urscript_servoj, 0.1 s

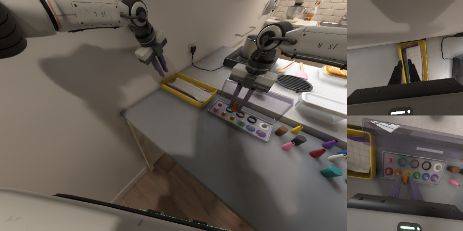R joints 107 29 -108 75 -73 85 -107, 550 -185 77, -1 0 -100, -50 -86 0, 25. L joints 114 25 -117 65 -67 60 -86, 678 159 141, 39 -19 -90, 77 -46 43, 20. Torso joints 337. Base. Head 10 48. Camera 148 14 425, 66 12 -74, 17 -98 0
servoj([1.8626, 0.5102, -1.8789, 1.3114, -1.2759, 1.4878, -1.8642]) # right
rq_move(206) # right
servoj([1.9886, 0.4401, -2.0463, 1.1317, -1.1731, 1.0405, -1.4991]) # left
rq_move(215) # left
set_torso([0.337])
set_base([0.000, 0.000, 0.0000])
set_head([0.1753, 0.8379])

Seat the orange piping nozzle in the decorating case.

servoj([1.8317, 0.4404, -1.8718, 1.2354, -1.2820, 1.4729, -1.8680]) # right
rq_move(212) # right
set_base([0.000, 0.000, -0.0001])
